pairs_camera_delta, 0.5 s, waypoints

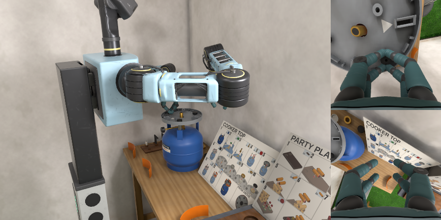R 235 -28 1168, 23 84 50, 76 17 -63, 32, tips 19 -24 131, 19 24 131, -19 24 131, -19 -24 131. L 25 4 1509, 6 95 31, -98 11 -14, 0, tips 19 3 129, 19 -6 130, -19 -5 130, -19 4 129. Base. Camera 1466, -5 -95 -31

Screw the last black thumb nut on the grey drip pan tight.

R: position x=+0 y=+0 z=+0 rotation rx=+0.0 ry=+0.0 rz=+0.0 grip=-1 thumb thumb_x=+0 thumb_y=+1 thumb_z=+0 index index_x=+0 index_y=+0 index_z=+0 middle middle_x=+0 middle_y=+0 middle_z=+0 ring ring_x=+0 ring_y=+0 ring_z=+0 | L: position x=-1 y=+1 z=+0 rotation rx=+3.9 ry=+71.1 rz=+23.1 thumb thumb_x=-1 thumb_y=-26 thumb_z=-19 index index_x=+0 index_y=+40 index_z=-35 middle middle_x=+0 middle_y=+38 middle_z=-34 ring ring_x=+0 ring_y=-38 ring_z=-34 | base forward=+0 left=+0 turn_left=+0.0
